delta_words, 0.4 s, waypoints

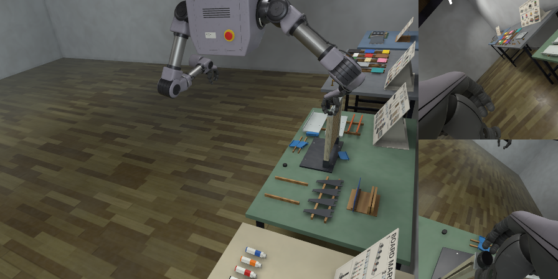R 545 754 1518, 2 100 0, -64 1 77, 33, tips 15 23 124, 23 70 125, 5 71 125, -11 40 66, -27 38 59. L -43 661 1912, 4 96 27, -58 24 -78, 25, tips 15 -27 124, 22 -67 125, 5 -66 125, -11 -40 66, -27 -38 59. Base. Camera 1095, -5 49 87, 99 10 0

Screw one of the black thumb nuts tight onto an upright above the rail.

R left 1 up 1 away 2 ccw 9 tipleft 1 close 11t500505500i500493500m500493500r500500500l500500500 L right 0 open 1t500500500i500499500m500500500r500500500l500500500 B500500500
